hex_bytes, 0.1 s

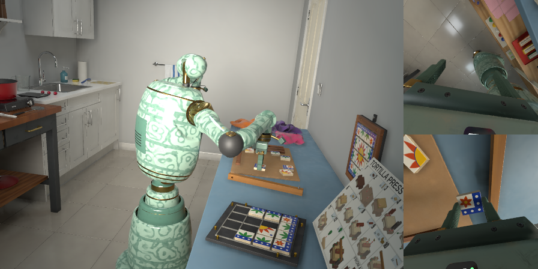R 298 499 1366, 0 100 2, -26 2 -96, 49. L -22 403 2047, 0 100 0, 44 0 -90, 110. Base. Camera 569, 2 26 96, 100 -7 0

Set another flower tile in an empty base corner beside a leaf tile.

81F9337FC804803813A51800800800800800800000800800800
